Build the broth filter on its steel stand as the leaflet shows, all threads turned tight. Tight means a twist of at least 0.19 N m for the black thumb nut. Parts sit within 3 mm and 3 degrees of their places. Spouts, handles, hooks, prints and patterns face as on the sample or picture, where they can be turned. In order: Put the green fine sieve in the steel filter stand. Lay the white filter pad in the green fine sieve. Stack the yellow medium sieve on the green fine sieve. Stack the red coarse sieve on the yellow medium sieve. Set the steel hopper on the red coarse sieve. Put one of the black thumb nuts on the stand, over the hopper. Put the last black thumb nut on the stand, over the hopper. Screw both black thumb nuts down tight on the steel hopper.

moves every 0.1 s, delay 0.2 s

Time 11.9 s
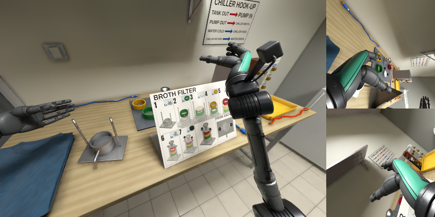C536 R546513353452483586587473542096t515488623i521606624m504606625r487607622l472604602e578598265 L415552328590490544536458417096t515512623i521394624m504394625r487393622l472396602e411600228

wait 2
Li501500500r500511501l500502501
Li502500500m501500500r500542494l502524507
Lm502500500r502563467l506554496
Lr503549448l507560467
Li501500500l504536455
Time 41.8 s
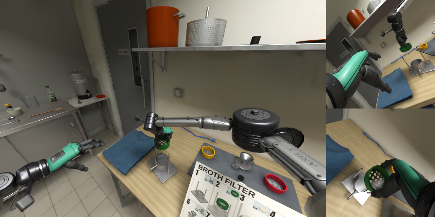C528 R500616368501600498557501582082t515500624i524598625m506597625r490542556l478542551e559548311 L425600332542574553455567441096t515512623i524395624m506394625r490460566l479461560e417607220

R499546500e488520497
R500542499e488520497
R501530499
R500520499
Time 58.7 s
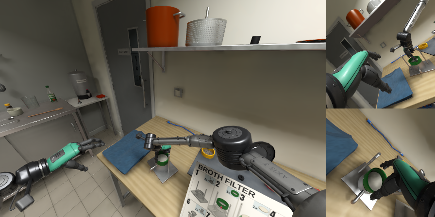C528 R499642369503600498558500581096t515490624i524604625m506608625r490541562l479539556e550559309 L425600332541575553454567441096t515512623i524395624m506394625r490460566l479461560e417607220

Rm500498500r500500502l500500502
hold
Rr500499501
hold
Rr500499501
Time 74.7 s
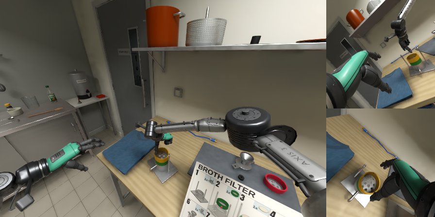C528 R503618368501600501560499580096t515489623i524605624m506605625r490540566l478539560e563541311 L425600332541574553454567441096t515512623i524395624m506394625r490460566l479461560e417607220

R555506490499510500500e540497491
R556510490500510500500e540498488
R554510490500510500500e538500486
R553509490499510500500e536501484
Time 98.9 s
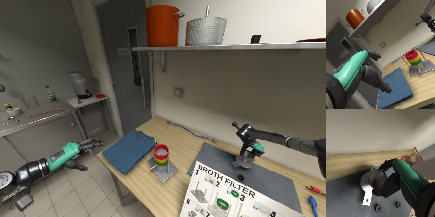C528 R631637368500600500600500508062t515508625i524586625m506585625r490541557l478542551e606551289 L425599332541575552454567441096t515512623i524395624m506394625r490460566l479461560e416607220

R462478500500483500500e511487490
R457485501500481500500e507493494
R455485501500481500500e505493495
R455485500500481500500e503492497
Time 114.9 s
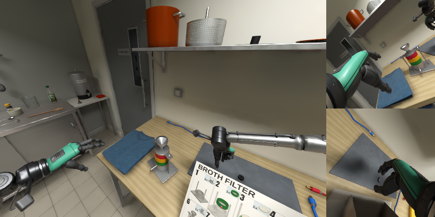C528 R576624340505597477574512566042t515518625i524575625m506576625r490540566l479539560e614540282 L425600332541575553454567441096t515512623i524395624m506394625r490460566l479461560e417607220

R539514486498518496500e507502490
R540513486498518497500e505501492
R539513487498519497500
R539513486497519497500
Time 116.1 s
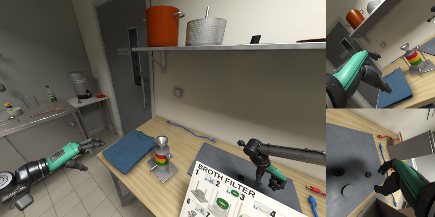C528 R626642321495594467599501488042t515518625i524575625m506576625r490540566l479539560e619546273 L425599332541575553454567441096t515512623i524395624m506394625r490460566l479461560e417607220

R509530497
R503521499
R500512500
R499504500
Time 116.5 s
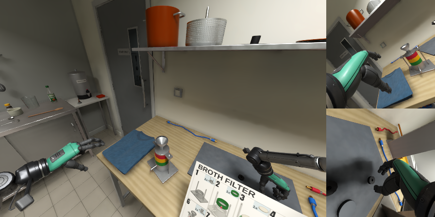C528 R631655319494594466598500481042t515518625i524575625m506576625r490540566l479539560e615551279 L425600332541575553454567441096t515512623i524395624m506394625r490460566l479461560e417607220

R499501500
hold
hold
hold
R504499511505500499500
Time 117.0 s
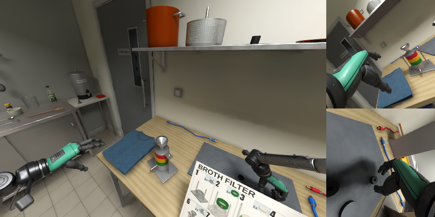C528 R631656319494594466598500482042t515518625i524575625m506576625r490540566l479539560e615551279 L425599332541575553454567441096t515512623i524395624m506394625r490460566l479461560e417607220

R508499523510500498500
R511499533514501497500
R513499540517501497500
R514498544518500497500
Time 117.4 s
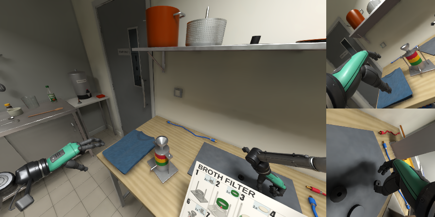C528 R634656329496598479598500481042t515518625i524575625m506576625r490540566l479539560e614552280 L425599332541575553454567441096t515512623i524395624m506394625r490460566l479461560e417607220

R515499544519500496500
R515499544520500496500e489505513
R515499544520500496500
R514499542519500496500
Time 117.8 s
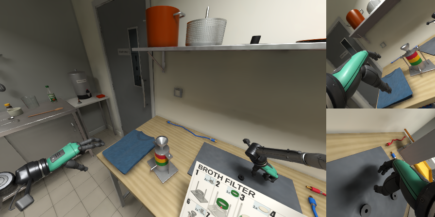C528 R641656348501600506598500481042t515518625i524575625m506576625r490540566l479539560e610554285 L425599332541575553454567441096t515512623i524395624m506394625r490460566l479461560e417607220

R512501538517500497500
R509500529513500497500
R506500518509500498500
R504500509505500499500
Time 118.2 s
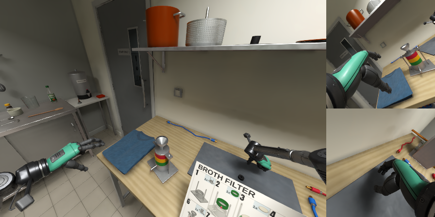C528 R646656365506595529598500481042t515518625i524575625m506576625r490540566l479539560e603560289 L425600332541575553454567441096t515512623i524395624m506394625r490460566l479461560e417607220

R502500505
hold
hold
hold
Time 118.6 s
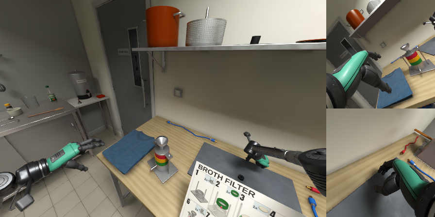C528 R647656369506594533598500481042t515518625i524575625m506576625r490540566l479539560e601562291 L425600332541575553454567441096t515512623i524395624m506394625r490460566l479461560e417607220

R496499489496500501500
R492499477491500502500
R490499466486500502500
R487499460483500503500
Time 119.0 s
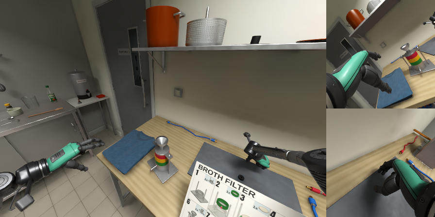C528 R645656363505596527598500481042t515518625i524575625m506576625r490540566l479539560e605559288 L425600332541575553454567441096t515512623i524395624m506394625r490460566l479461560e417607220

R485499457481500504500e514485489
R485499456480500504500e511488491
R485500455480500504500e510492490
R485500455481499504500e509494491
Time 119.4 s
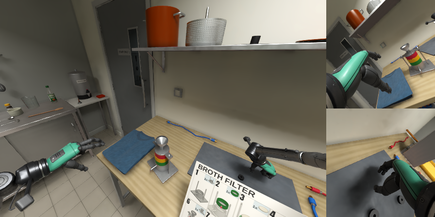C528 R639656345501600501598499481042t515518625i524575625m506576625r490540566l479539560e611553284 L425599332541575553454567441096t515512623i524395624m506394625r490460566l479461560e417607220

R486501457481499504500
R488501461482500504500
R490501470486500503500
R493500480491500502500
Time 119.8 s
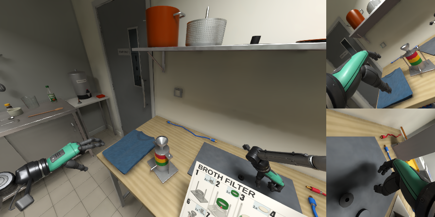C528 R633656325495597475598500481042t515518625i524575625m506576625r490540566l479539560e614551280 L425599332541575553454567441096t515512623i524395624m506394625r490460566l479461560e417607220

R496500489495500501500
hold
R500500499
hold
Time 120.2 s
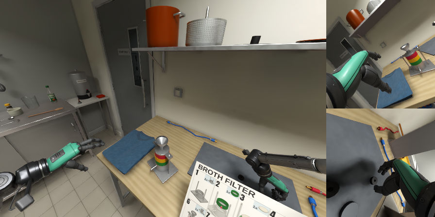C528 R631656319494594467598500481042t515518625i524575625m506576625r490540566l479539560e615551279 L425600332541575553454567441096t515512623i524395624m506394625r490460566l479461560e417607220

hold
R498506498
R496513496
R497515497
R499513499
R500507500
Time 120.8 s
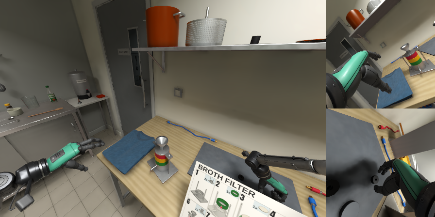C528 R630660318494594466598500481042t515518625i524575625m506576625r490540566l479539560e614554280 L425600332541575553454567441096t515512623i524395624m506394625r490460566l479461560e417607220

R500502500
hold
hold
Rt500504500i500498500m500498500
Rt500506500i500495500m500496500
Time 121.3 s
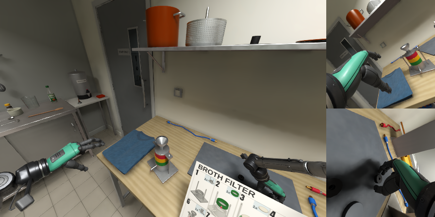C528 R630662318494594467598500481042t515518625i524575625m506576625r490540566l479539560e613555281 L425600332541575553454567441096t515512623i524395624m506394625r490460566l479461560e417607220

R500499500t500506500m500496500
Rt500505500i500495500m500496500
Rt500504500i500496500m500496500
Rt500504500i500496500m500496500
Rt500505500i500495500m500496500
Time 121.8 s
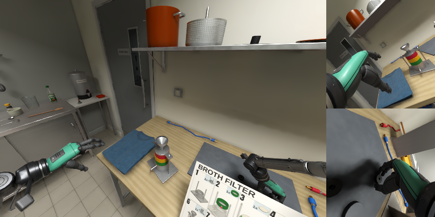C528 R630662318494594467598500481029t515525625i524569625m506571625r490540566l479539560e613555281 L425600332541575553454567441096t515512623i524395624m506394625r490460566l479461560e417607220

Rt500500499i500501500m500496500
Rt500499500i500501500m500496501
Rm500496501
Rm500495500
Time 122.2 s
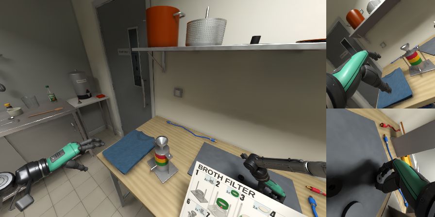C528 R630662318494594467598500481025t515527624i524568626m506566625r490540566l479539560e613555281 L425600332541575553454567441096t515512623i524395624m506394625r490460566l479461560e417607220

Rt501507498i500497499m500498498r500500499
Rt501512497i499494499m500497498r500500497l500500497
Rl501500497
Rt501511497i499495499m500495498r500500497
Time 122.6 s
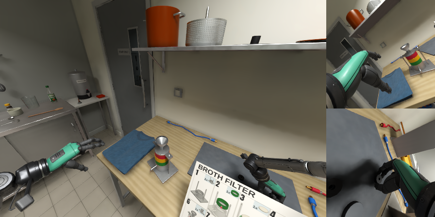C528 R630662318494594467598500481023t515527624i524567625m506563625r490540565l479539559e613555281 L425600332541575553454567441096t515512623i524395624m506394625r490460566l479461560e417607220

Rt501513497i499494498m500494497r500500497l501501498
R500499500i499493498m500493497l500500498
Rt501514496r500500497l500500498
Rl500500498
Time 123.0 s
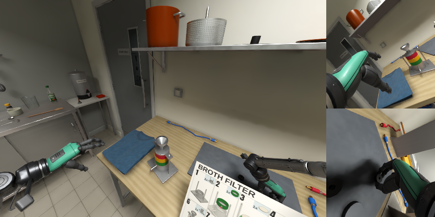C528 R630662318494594467598500481021t515529624i523567625m506563625r490540562l479540556e613555281 L425600332541575553454567441096t515512623i524395624m506394625r490460566l479461560e417607220

R500499500t502514496r500501497l500501498
R500496500
R499485500r500501498l500501498
R496472502
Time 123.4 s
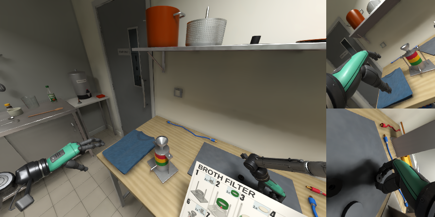C528 R630662318494594467598500481021t515529624i523567625m507563625r490541558l479540553e613554280 L425600332541575553454567441096t515512623i524395624m506394625r490460566l479461560e417607220

R485464507500496500500
R473461512499491500500t502516495i499492498m499493497r499501499l500501499e505482496
R461467517499486500500t502518495i499491498m499492497
R453474520500484500500t502520493i499489497m499491496r500501499
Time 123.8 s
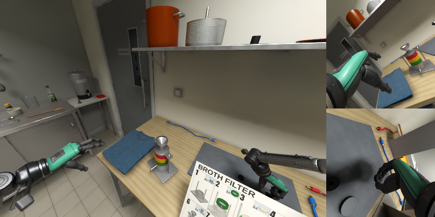C528 R626650320495594467599500485021t515529624i523567625m507563625r490541557l478541552e617548277 L425599332541575553454567441096t515512623i524395624m506394625r490460566l479461560e417607220

R450480522500483500500t502520494m500491497r500501499
R450481522499483500500
R451481521499484500500t502516495i499491497m500492497e483494523
R451481521500484500500t502513497i499492498m500494498r500501500e482493522
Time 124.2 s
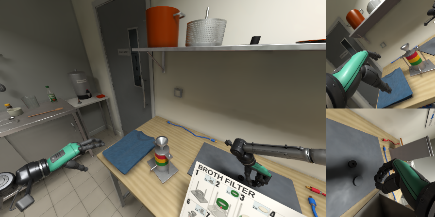C528 R606639329503594466600500509020t514530624i524567625m506563625r490542556l478542551e613546283 L425600332541575553454567441096t515512623i524395624m506394625r490460566l479461560e417607220

R450481521500483500500e480495522
R450480521500483501500t502513496e478494522
R450482521500484501500t502514496i499493498e476494522
R451481522500484500500e473493522
